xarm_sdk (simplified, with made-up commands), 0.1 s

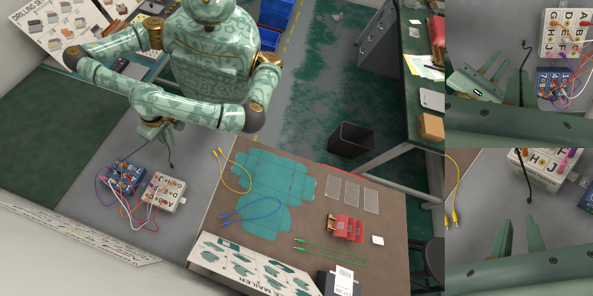R 447 -32 108, 43 43 -79, 70 -71 0, 21. L 494 -12 239, 0 0 -100, 98 -21 0, 2. Base. Camera 761 273 875, -44 -11 -89, -36 93 6
right.set_servo_cartesian([447.3, -32.2, 108.0, 179.8, -37.5, 44.9])
right.set_gripper_position(160)
left.set_servo_cartesian([493.7, -12.0, 239.1, -180.0, -0.1, 77.8])
left.set_gripper_position(14)
base.move(0.0, 0.0, 0.0)

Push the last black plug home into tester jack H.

right.set_servo_cartesian([449.3, -31.0, 105.0, 179.9, -37.9, 44.8])
left.set_servo_cartesian([493.5, -12.3, 239.1, -180.0, -0.1, 77.8])
left.set_gripper_position(0)
base.move(0.1, 0.2, 0.0)
